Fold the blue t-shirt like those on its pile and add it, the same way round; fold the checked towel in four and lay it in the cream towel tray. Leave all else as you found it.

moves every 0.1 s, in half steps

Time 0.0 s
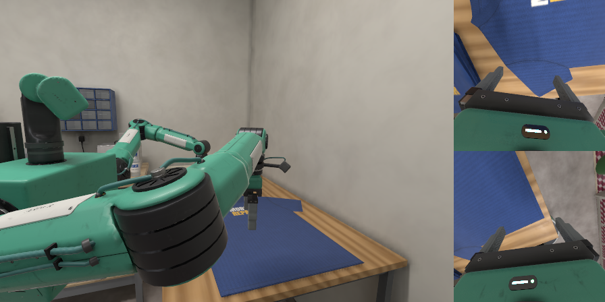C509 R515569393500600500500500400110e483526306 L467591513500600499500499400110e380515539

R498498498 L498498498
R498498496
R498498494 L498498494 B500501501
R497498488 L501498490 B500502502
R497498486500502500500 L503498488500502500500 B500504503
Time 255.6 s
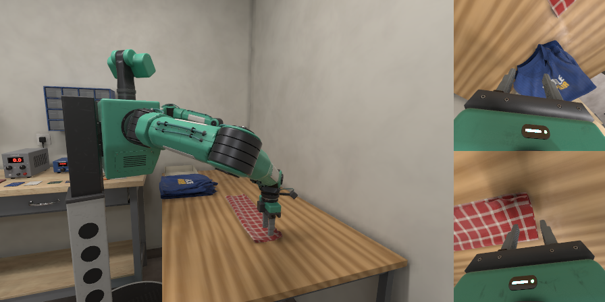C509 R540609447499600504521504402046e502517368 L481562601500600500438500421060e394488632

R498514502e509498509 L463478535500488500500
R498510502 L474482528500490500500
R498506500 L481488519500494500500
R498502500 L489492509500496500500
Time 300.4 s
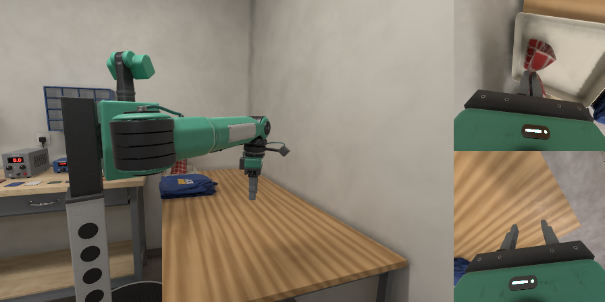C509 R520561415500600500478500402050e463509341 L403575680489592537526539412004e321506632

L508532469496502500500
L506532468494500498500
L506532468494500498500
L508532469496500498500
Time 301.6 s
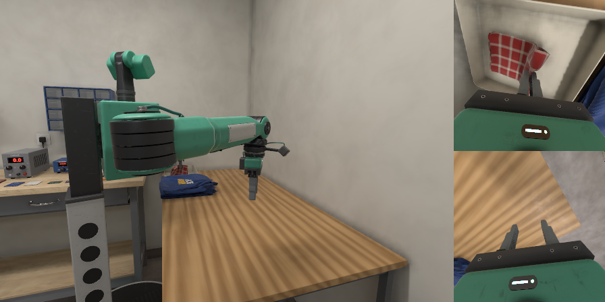C509 R520561415500600500478500402050e463509341 L408598661492596525527526407004e327508634

L506536472492500497500
L508534473492500497500
L508534471492500497500
L508532471492500497500
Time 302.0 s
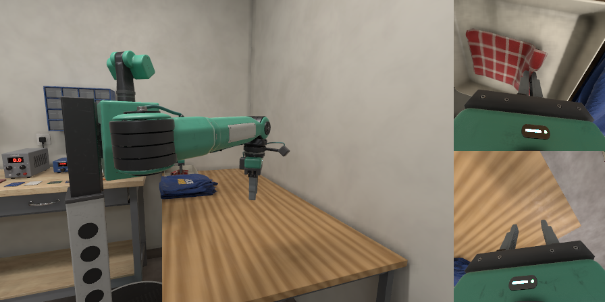C509 R520561415500600500478500402050e463509341 L410605656494598520527521406004e330509635

L506530472494500498500
L504524476494500498500
L504518480
L503512486496500498500
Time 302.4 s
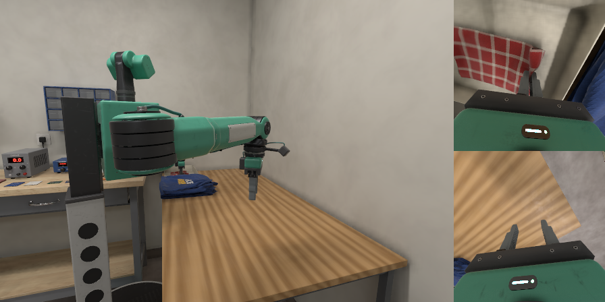C509 R520561415500600500478500402050e463509341 L411611650495599516528517405004e333511636

hold
hold
L498498500
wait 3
L498498500500502500526
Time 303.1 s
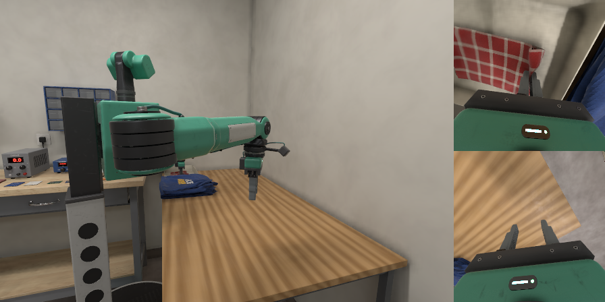C509 R520561415500600500478500402050e463509341 L411612650496599515528516405004e333511636

hold
L498498498500500500500
hold
hold
hold
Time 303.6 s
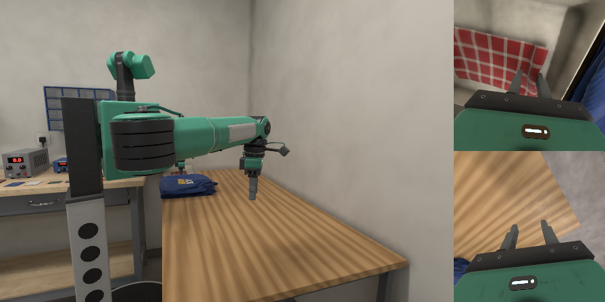C509 R520561415500600500478500402050e463509341 L411612650496599515527516405030e333511636

L500488496
L501476492498500500500
L501462488496500498500
L503452488494500498500
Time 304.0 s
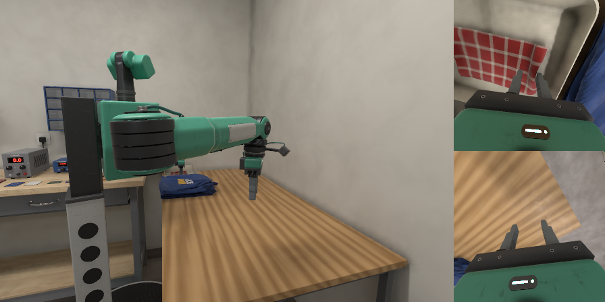C509 R520561415500600500478500402050e463509341 L412607649496599514527514405030e331510636

Re502500498 L502446494e486484495
L502444500498500500500
L502444502498500500500
L502446502496500500500
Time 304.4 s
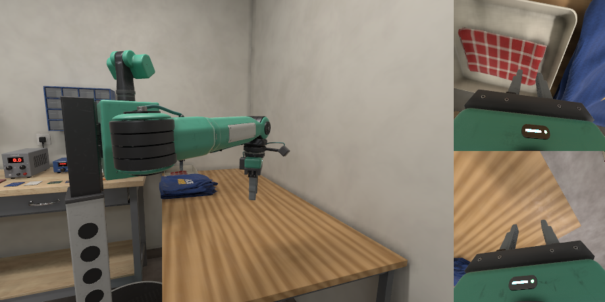C509 R520561415500600500478500402050e463509341 L413595648497599512528512405030e327508634

L504444504
L506444504498500500500
L506446502
L508446503
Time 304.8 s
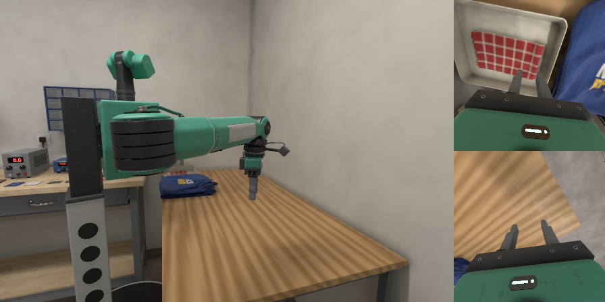C509 R520561415500600500478500402050e463509341 L414584649497599510527510404030e325506634

L510446501
L514446503
L514452503
L512460503
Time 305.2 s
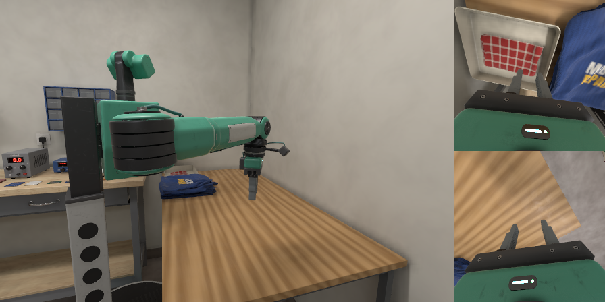C509 R520561415500600500478500402050e463509341 L417573650497599510527510404030e327505634

L508470503
L504478500e504486500
L502488500e502488500
L500494500
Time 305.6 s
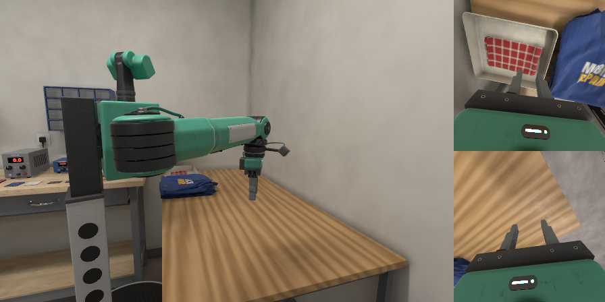C509 R520561415500600500478500402050e463510341 L418568650497599510527510404030e328503634

hold
hold
hold
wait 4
L507488492498500498530
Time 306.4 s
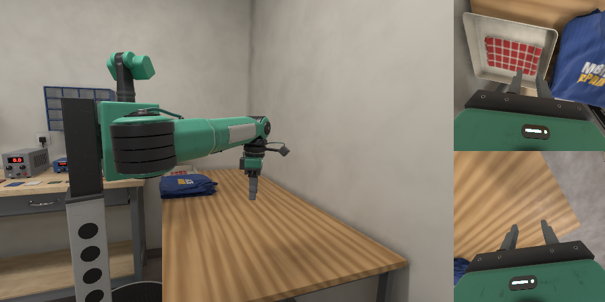C509 R520561415500600500478500402050e463510341 L418568650497599510527510404030e328503634

L517476483
L530462472498500500500
L539454463496500500500
L543450457494500498500
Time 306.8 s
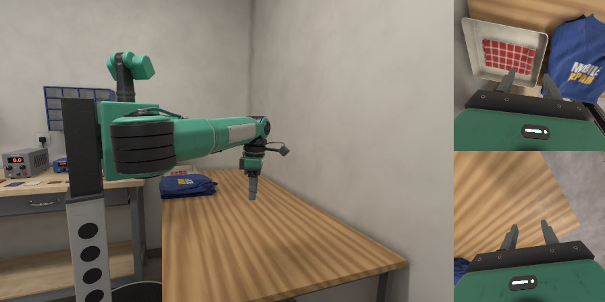C509 R520561415500600500478500402050e463510341 L425561645498600508527508404060e333500636

L544454453494500498500
L544458451494500498500
L544462449
L544468447496500500500
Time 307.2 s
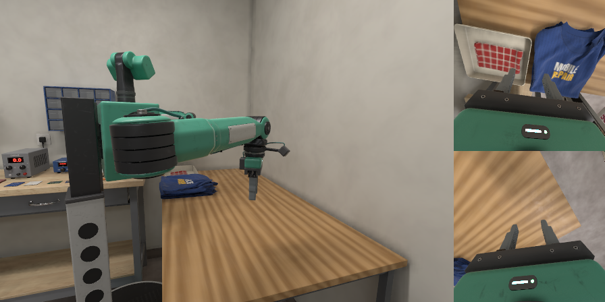C509 R520561415500600500478500402050e463510341 L434552635499600504528504404060e342496637

L545474443e554472504
L545476441498500498500
L545476439498500498500
L543480439
